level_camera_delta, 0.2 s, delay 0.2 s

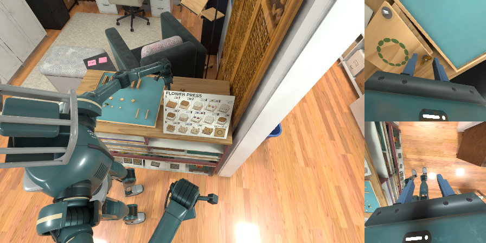R 15 709 88, 0 100 0, 20 0 -98, 58. L -97 1020 927, 0 100 0, -45 0 90, 40. Base. Camera 1952, 1 85 52, 100 -1 0

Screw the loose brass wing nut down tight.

R500500500 L500500500499397500500 B500500500
